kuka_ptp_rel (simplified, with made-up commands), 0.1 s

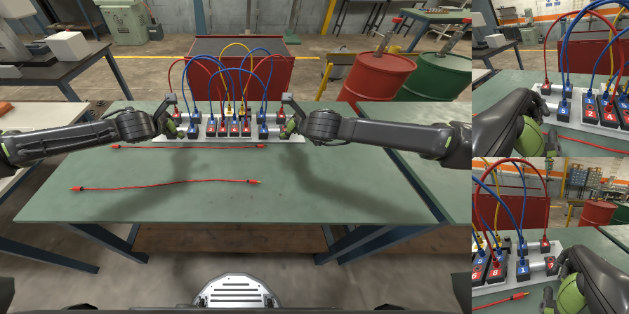R joints 93 49 -102 111 -143 63 -58, 578 -166 124, 34 39 -85, 84 -53 9, 13, tips 17 27 107, 17 67 108, 6 44 74, -10 40 66, -22 39 59. L joints 91 54 -100 112 36 -59 118, 578 195 125, 35 -41 -84, -85 -52 -9, 13, tips 17 -27 107, 17 -67 108, 7 -44 74, -10 -40 66, -22 -39 59. Torso joints 411. Base. Head 0 49. Camera 101 0 527, 66 0 -75, 0 -100 0

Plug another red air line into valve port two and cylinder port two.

R: PTP_REL {A1 2.34, A2 -1.93, A3 -2.03, A4 0.31, A5 2.46, A6 2.27, A7 -1.66}
R: GRIP(13.7)
L: PTP_REL {A1 1.87, A2 2.22, A3 -1.49, A4 0.81, A5 2.24, A6 -0.23, A7 -5.41}
L: GRIP(13.6)
SET_torso({t1 -2.0})
